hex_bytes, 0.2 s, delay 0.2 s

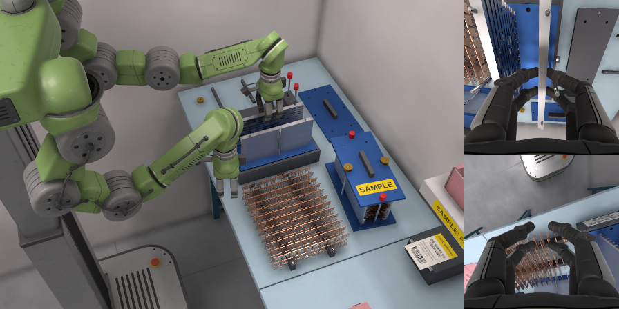R -46 1127 846, 0 100 -1, -3 1 100, 21, tips 18 -18 147, 18 18 146, -18 18 146, -18 -18 147. L 82 1112 1117, 0 100 -2, -34 2 94, 5, tips 18 12 145, 18 -9 145, -18 -9 145, -18 12 145. Base. Camera 1278, -2 76 65, 100 3 0

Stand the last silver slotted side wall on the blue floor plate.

800800800800800800D4B800800800800800800800800800800800800800800800800800800F3680088083380072F85080073C84F8008D084F800800800
